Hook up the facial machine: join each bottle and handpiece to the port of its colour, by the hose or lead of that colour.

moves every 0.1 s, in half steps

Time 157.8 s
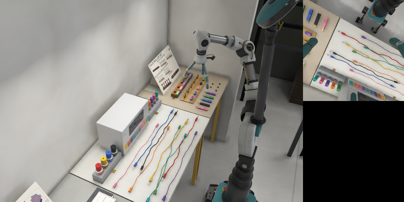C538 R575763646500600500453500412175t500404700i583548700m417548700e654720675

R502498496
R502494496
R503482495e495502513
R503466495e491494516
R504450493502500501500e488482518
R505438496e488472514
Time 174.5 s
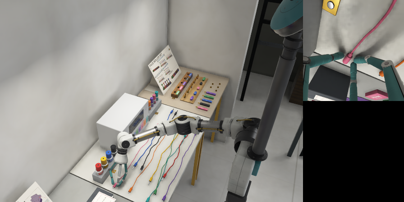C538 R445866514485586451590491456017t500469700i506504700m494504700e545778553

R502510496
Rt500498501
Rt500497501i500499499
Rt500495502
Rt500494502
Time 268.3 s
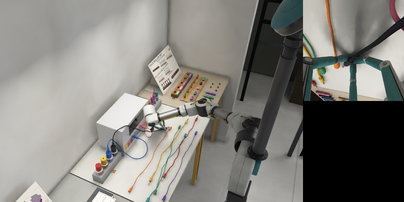C538 R520866640536586536440492579005t500480698i503500699m496501700e581778593

R503448495502482501500t500519494i472485485m530484484
R506426494500470500500t500517495i474486486m528485485
R506410494501462498500e549452540
R506398494501456498500e555444541
R504392493502452496500
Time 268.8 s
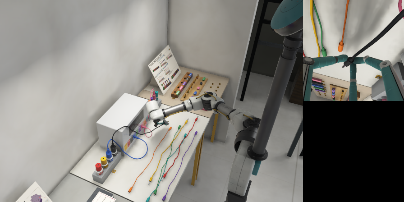C538 R520851640527586544424491564006t500480698i503500699m496501700e589771600

R503390490500450496500
R503394486500450496500
R499404477499450497500
R491416466499448497500
R484434453501448498500
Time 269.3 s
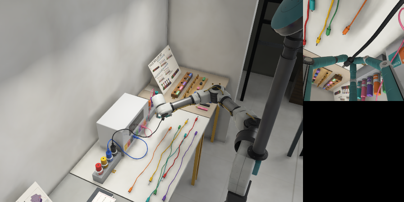C538 R518832637512585551406493534006t500480698i503500699m496501700e600762606

R476452439502448496500e527476510
R468470424502448496500
R463484412500450496500
R459496403499450497500
R458500398499450497500
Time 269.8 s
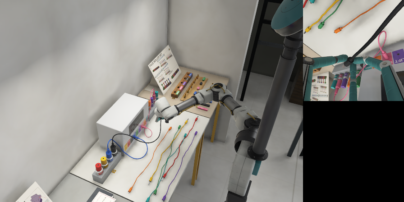C538 R511828622495585553400495499006t500480698i503500699m496501700e603759607

R456504397499448497500e488502496
R458504398499448497500e487502495
R456504397499448497500e480498494
R455504398501448498500
R455506398501448498500
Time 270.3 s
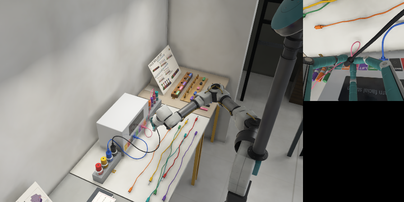C538 R500829602479585548407497464006t500480698i503500699m496501700e599759606

R456506401501448498500
R456512408499448497500
R455520419499448497500
R455532435499448497500e491510495
R456542451501448498500e497514496
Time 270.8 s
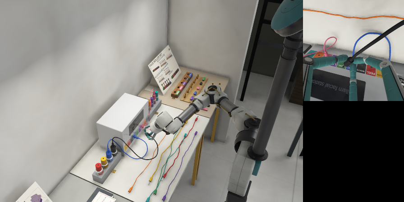C538 R490833585465586538425499434006t500480698i503500699m496501700e594761604

R458556473501448498500e501514498
R458566489501450498500e511524501
R462572502500452500500e511526501
R465568511500458500500
R473560513500466500500
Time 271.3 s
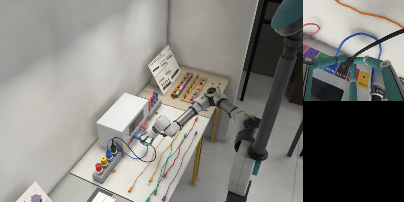C538 R482847583456586525450500413006t500480698i503500699m496501700e594765604

R478546511500472500500
R486530506
hold
hold
hold
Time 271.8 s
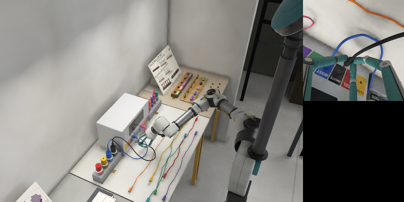C538 R479852585453586521459500409006t500480698i503500699m496501700e595767603

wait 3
R501498498
hold
hold
R502504501509498514500
R501508503514496524500
R496510503514496525500
R488504505
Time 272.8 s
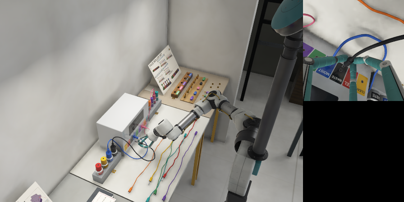C538 R478853586445580525460501408006t500480698i503500699m496501700e598771604

R481500506
R477496508
R477498508
R477496508
R475496509
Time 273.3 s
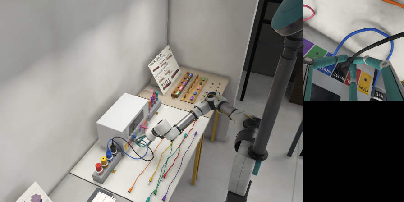C538 R474853588443578525460501408006t500480698i503500699m496501700e597772603

R474496511497500501500
R477498513488500505500
R479496514481500510500
R481496510493500505500t500519494i471485485m529484484
R478496506511500497500t500522493i468483482m532482481e469490490
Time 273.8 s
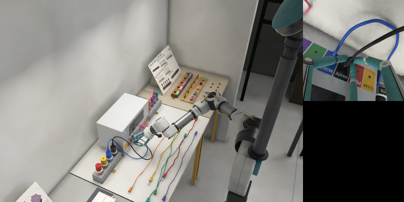C538 R470853590441578520460494408006t500480698i504500699m497502699e597773603

R478500499527500487500t500525491i464481478m535480478e445488480
R477498497534500484500t500526491i463480477m537479477
R478494502515500492500
R478492506494498503500
R482492513475498514500
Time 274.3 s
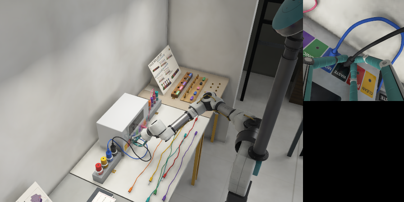C538 R468854590446579528460504409005t500481697i505496699m501501698e589771600

R483490514470498518500
R485484503487498511500t500523491i462489478m525480482
R492482493506498501500i463489480m517479485
R498482492515498497500t500496502i497508501m488495505
R503480490514500496500t500507499i483500494m501488498
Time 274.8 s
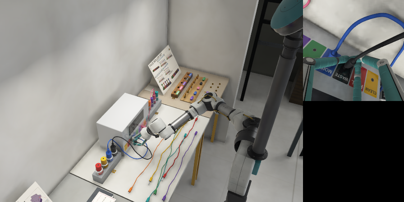C538 R466855591443579523461498408014t500482698i502492697m513503696e592773601

Rt500519494i471493485m514480488
Rt500526490i465488479m523476481
Rt500526490i464488479
hold
Rt500498501i496506500m489494503
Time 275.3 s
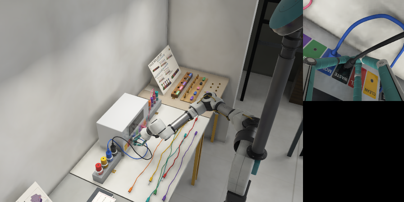C538 R466855591444579525460500408014t500485697i501492697m517503695e591772601

Rt500509497i482498493m502487496
Rt500485502i504511501m485496503
Rt500485502i503511499m488495500
Rt500483503i501515499m488495500
Rt500486500i501513498m489499499
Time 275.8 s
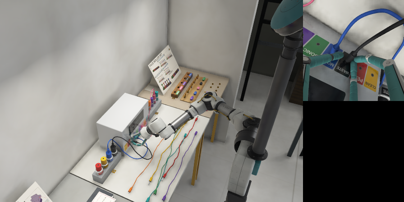C538 R466852591443578525460501408017t500466701i507506699m499501698e591771601

Rt500493499i507508499m491505500
Rt500492499i512504501m490506502
Rt500491500i513504502m488507502
Rt500490500m488507501
Rt500490500i504501500m489506500
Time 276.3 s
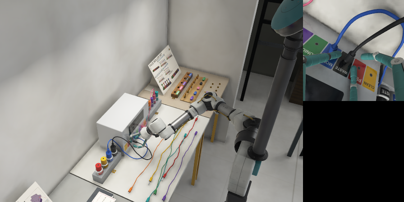C538 R466852590443578525461501408041t500462699i522514700m487508698e591771601

Rt500490501m487507502
Rt500490503m483508504
Rt500493503m482508504
Rm482507503
R504508505t500494501m481506503
Rt500494500m481506503
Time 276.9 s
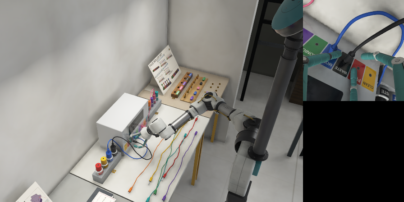C538 R466852590443578525461501408044t500462701i523513699m483511698e591771601

Rt500494499m480505503
Rt500493499
Rt500499499i491494500m505494502
Rt500502500i492496502
Rt500505501i492495502
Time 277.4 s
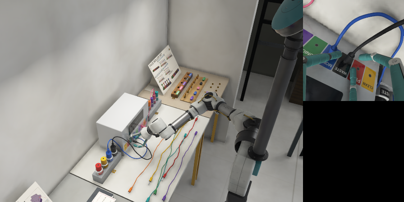C538 R466852591443578525461501408036t500464699i516509700m483508700e591772601

Rt500507502i490495500
Rt500506501i491495498
Rt500501500m501499501
Rt500496499
Ri499499500
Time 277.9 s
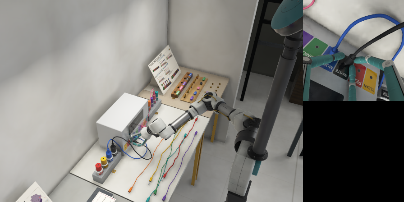C538 R466853591443578525460501408023t500469700i506504699m486505701e591772601

hold
hold
Rm508497500
Rm508498499
hold
hold
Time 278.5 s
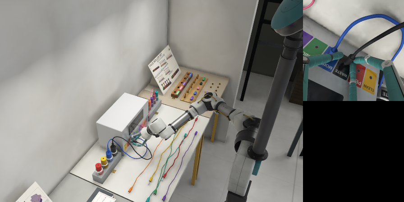C538 R467853591443578525460501408018t500467699i506503699m494503700e591772601

Rm501501499
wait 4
R508496493497502496500
R515494490496504491500
R523492487492506485500
R527490483492506482500
R529490488492506482500
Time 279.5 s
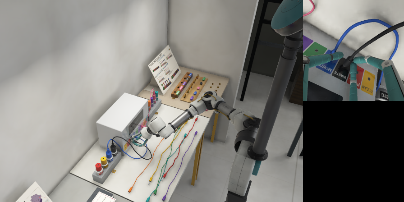C538 R470853590449583524458501409018t500467699i506503699m494503700e590770601

R527490492494506486500
R520494497497504489500
hold
R505496498
hold
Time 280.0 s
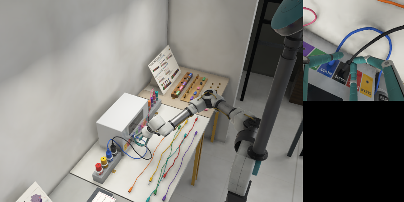C538 R474852589456587523456501410018t500467699i506503699m494504700e590767601

hold
Rt500507502
hold
Rt500509501
Rt500511500
Rt500512499
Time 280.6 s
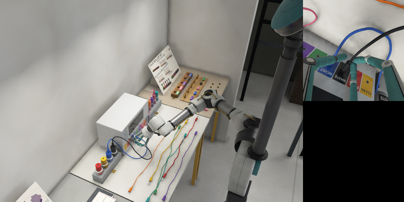C538 R474852589456587523456501410011t500479701i506503699m494504700e590767601

Rt500512499
Rt500510499
Rt500511498
Rt500514497m501498500
Rt500516495m501496500
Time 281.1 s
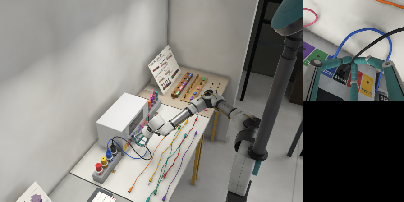C538 R474852589456587523456501410005t500490701i506505700m494506700e590767601

Rt500518494m501494500
Rt500518493m501491498
Rt500517493m501488497
Rm501486496
hold
R498498495t500503499m500496500e496492500
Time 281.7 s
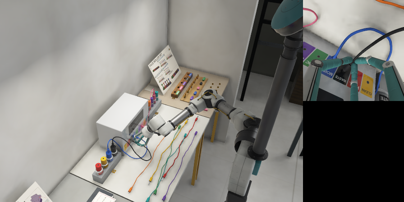C538 R474852589456587523456501410004t500491701i506506700m494506700e590767601

R492498498t500505497m500494500e492494498
R485498503t500508496m501492500
R480498507t500512494m500491499
R476498510t500516494m499490499
R474496511t500520493m496488499
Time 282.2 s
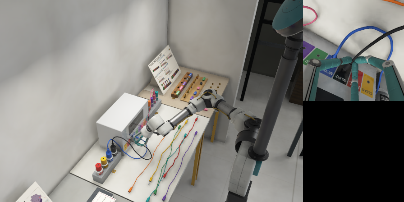C538 R473852590456587523456501410004t500490699i508505700m499505698e588766601

R472498510
R472498510
R469498511t500505501m487495504
R465500511t500507501m481492504
R461500513t500510501m474491506
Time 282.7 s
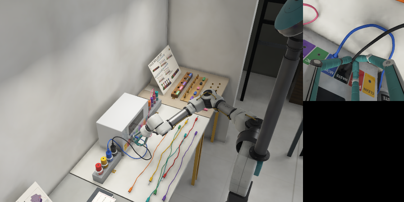C538 R472852590457587523455501411006t500489701i511505701m501505697e587766600

R458500514t500515498m470493506
R453500516t500518496m468494507
Rt500521492m465496506
R454500514
R466500509
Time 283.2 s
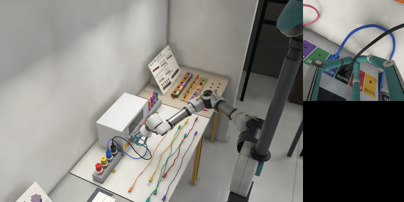C538 R472852591458588523455502411006t500492701i510507701m501507697e585766599

R478500504
R481500501
hold
hold
Rt500502498i494495497m492493503
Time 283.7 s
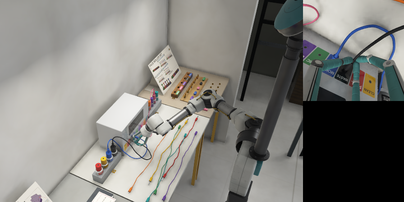C538 R472852591457587523455502410006t500492701i510507701m500508697e587766600

Rt500504497i490492496m487488504
Rt500506496i486490494m484485505
Rt500512496i492496497m481487505
Rt500493499i495500499m482491506
Rt500488498i496501499m480494506
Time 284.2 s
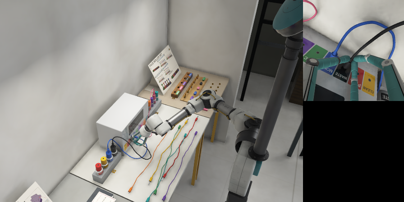C538 R470852590456587523456501410007t500482699i509502700m499502700e586766600

Rt500490497i496501499m478497506
Rt500487498m488503502
Rt500486500m507508496
Rt500493502m511508495
Rt500500503i501499500m509506497
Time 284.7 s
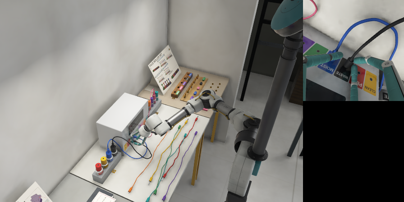C538 R469852591456587523456501410023t500467698i505504700m490510701e586767600

Rt500501504i501498500
Rt500501504i501497500m500501500
Rt500499504i500496500
Rt500496501i498497499
Rt500493498i496498499
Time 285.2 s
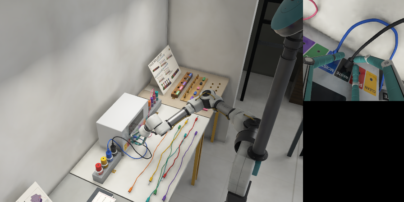C538 R469852591456587523456501410022t500470702i507502700m491511700e587767600

Rt500492495i495499498
Rt500492495i494500498
Rt500493495i495501498
Rt500498499i496501499m501494499
Rt500501503i497501499m503492499
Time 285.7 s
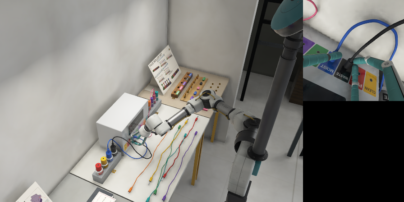C538 R469852591456587523456501410022t500465695i504504699m491508700e587767600

R500496500i498500500
Ri500499500m503496499
Rt500500501i501498501m505494499
Ri501497500m506492498
Ri501497501m507490498
Rt500500501i500498500m507490497
Ri499499499m507490496
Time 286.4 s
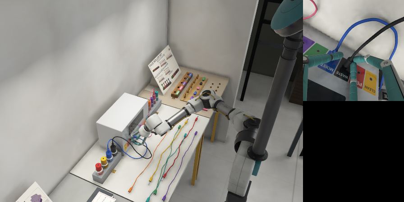C538 R469852591455587523456501410018t500467700i507502700m495503700e587767600

Ri497501498m506491495
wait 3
R517498498i499501500m498501500
R526498494m498502501
R526498494
Rm502497499
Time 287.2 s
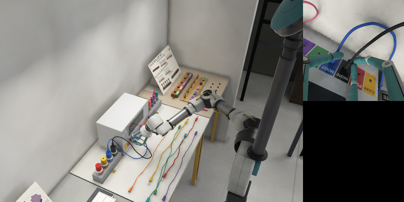C538 R471852591455586523456501410021t500468700i506504699m491507701e589767601

Ri500499500m505493497
Rm508490496
Rm509488495
Rm508487496
Rt500513500m503494498
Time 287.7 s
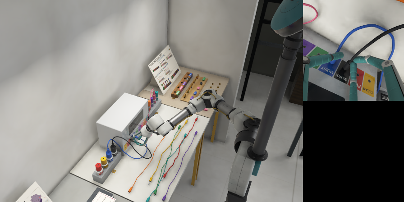C538 R472852590455587523456501410017t500467700i507503700m496502699e589767601

Rt500514502m501497500
Rt500515501m499499500
Rt500515499m499500500
Rm498500500
Rt500508499
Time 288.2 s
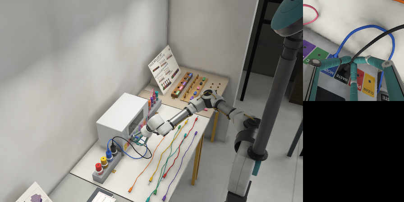C538 R472852590456587523456501410005t500488701i506504700m495505699e589767601

Rt500512498m498497501
Rt500515496m498495501
R500498496t500518494m498493501
Rt500519492m498490500
Rt500520490m498487498
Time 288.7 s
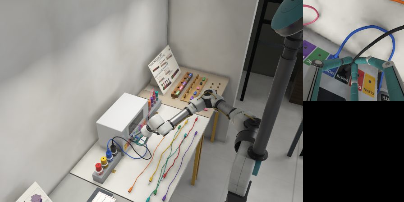C538 R473852591456587523456501410004t500491701i506506700m494506700e589767601

Rm498484497
hold
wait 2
R493498501
R485498503
R481498506
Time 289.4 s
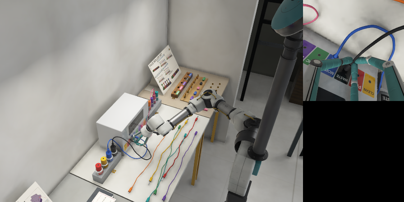C538 R472852591456587523456501410004t500492700i506506700m495506699e589767601

R476498507t500504500m499495501
R472498510t500506500m498493502
R469498511t500508499m495490502
R472498510t500514497m488489503
R471498512t500518495m481487504
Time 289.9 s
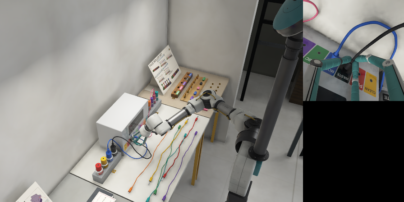C538 R470852591456587523456501410006t500489702i510504701m501505699e586767600

R472498510t500522492m478489504
R476498510
R486498504e502496501
R498498499
R499498497
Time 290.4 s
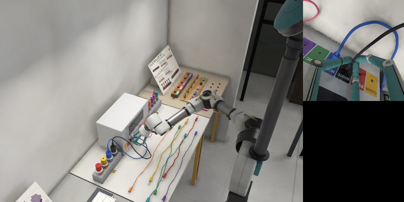C538 R470852592457587523456501410005t500491701i510505701m500507699e586766599

hold
hold
hold
hold
Rt500487499m501500500
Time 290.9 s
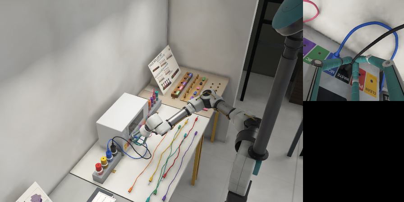C538 R470852591456587523456501410005t500491701i509505701m499507699e587766600

Rt500491497
Rt500491496
R500496500500502500500t500485499m498500500
Rt500485501m497498500
Rt500491502m496497500
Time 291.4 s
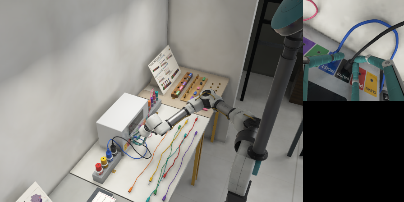C538 R469852591456587523456501410019t500469698i508503700m498507699e587766600

Rm496495500
Rt500499502m494492500
Rt500499502m494490500
Rt500499503m493489500
Rt500500501m494488500
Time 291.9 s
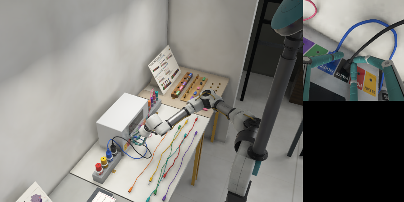C538 R469852591456587523456501410018t500468702i506503700m494504700e587766600

Rt500500499
Rt500501498m497489500
Rm500491499
R503494506m502492498
R513478500m503493497
R526454494m504494497
R541426491502512501500m505494496
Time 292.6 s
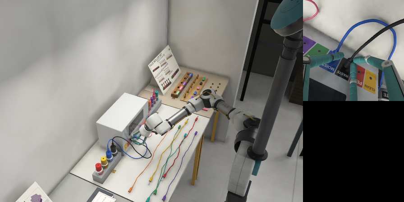C538 R470850591456587523456501410017t500469700i506503699m494501699e588765601

R553406490501524503500m506498497
R561394497501540503500m500504501e527456517
R566394508499554502500m498505502e528454515
R578410533499564502500m497504502e526460514
R585432553498570504500
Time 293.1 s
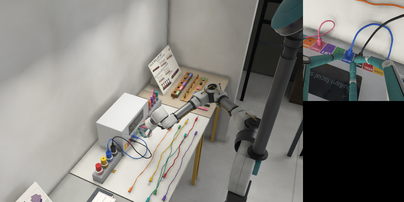C538 R483831593462586534434499425017t500469700i507504700m495502699e594757604

R593460575500570504500
R596482588500568504500
R595496597500568504500
R595504601499568502500e551506514
R594510600498568504500e548504512
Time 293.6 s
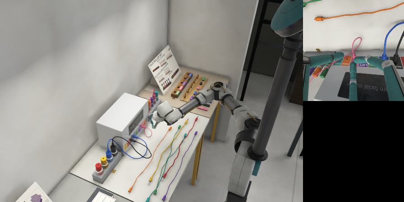C538 R502827611478586547407496464017t500469700i506504700m494502699e604757608

R592518599498570504500e538504509
R585538591500572504500
R574558581501572503500
R560584566501572503500
R547602552501570503500
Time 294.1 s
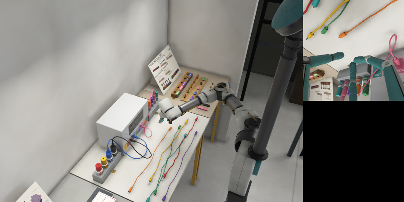C538 R520836629500586551401494511017t500469700i506504700m494502699e609760609

R535606537500564504500
R525602525500554504500e463546485
R518586517501544503500
R514568512501534503500
R511542506
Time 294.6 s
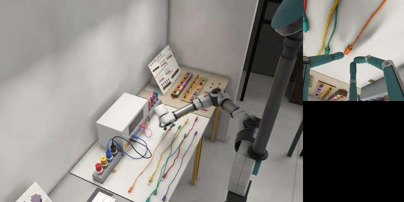C538 R526855635517586548412492547017t500469700i506504700m494502699e602769606

hold
R503504499500504500500
R501498498
hold
hold
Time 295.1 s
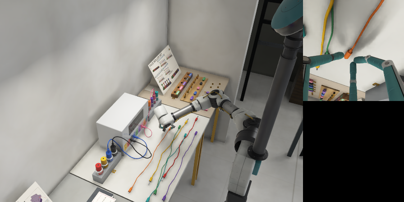C538 R527858636519586547414492551017t500469700i506504700m494502699e601770605

R506508506
R509522512
R513534518500502500500
R515538519
R511536513
